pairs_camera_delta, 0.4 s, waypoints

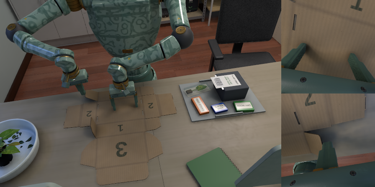R -286 -7 1037, 17 68 71, -98 21 4, 0. L -72 60 997, 11 80 59, -99 15 -3, 94. Base. Camera 1510, -8 -70 -71

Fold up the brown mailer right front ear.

R: position x=-10 y=+5 z=+3 rotation rx=+0.0 ry=+0.5 rz=-0.3 | L: position x=+0 y=+2 z=+0 rotation rx=-0.2 ry=+0.0 rz=+0.0 grip=-1 | base forward=+0 left=+0 turn_left=+0.0
